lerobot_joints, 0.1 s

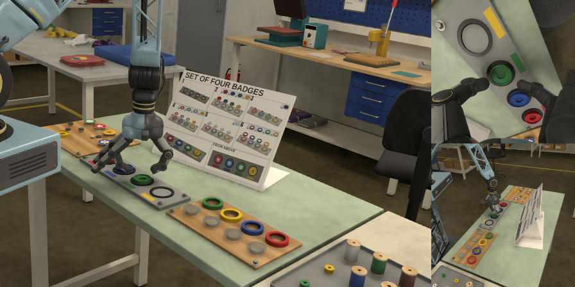R joints 17 42 20 123 -39 21 -92, 589 -3 36, 0 0 -100, -60 80 0, 54, tips 0 -39 162, 30 124 157, 0 38 165, -30 124 157. Torso joints 606. Camera -482 -787 615, 83 43 -34, 49 -87 9
{"j1.pos": 17.5, "j2.pos": 42.2, "j3.pos": 20.0, "j4.pos": 123.0, "j5.pos": -38.9, "j6.pos": 21.1, "j7.pos": -92.4, "grip.pos": 35, "thumb_x.pos": 0.0, "thumb_y.pos": -39.3, "thumb_z.pos": 161.8, "index_x.pos": 30.3, "index_y.pos": 124.3, "index_z.pos": 157.4, "middle_x.pos": 0.0, "middle_y.pos": 38.0, "middle_z.pos": 164.7, "ring_x.pos": -30.3, "ring_y.pos": 124.3, "ring_z.pos": 156.9, "t1.pos": 606.4}

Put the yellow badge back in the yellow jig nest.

{"j1.pos": 14.4, "j2.pos": 42.3, "j3.pos": 21.0, "j4.pos": 121.5, "j5.pos": -37.7, "j6.pos": 22.9, "j7.pos": -90.1, "grip.pos": 36, "thumb_x.pos": 0.0, "thumb_y.pos": -39.5, "thumb_z.pos": 162.2, "index_x.pos": 30.3, "index_y.pos": 124.3, "index_z.pos": 156.4, "middle_x.pos": 0.0, "middle_y.pos": 38.0, "middle_z.pos": 164.9, "ring_x.pos": -30.3, "ring_y.pos": 124.0, "ring_z.pos": 157.1, "t1.pos": 606.3}
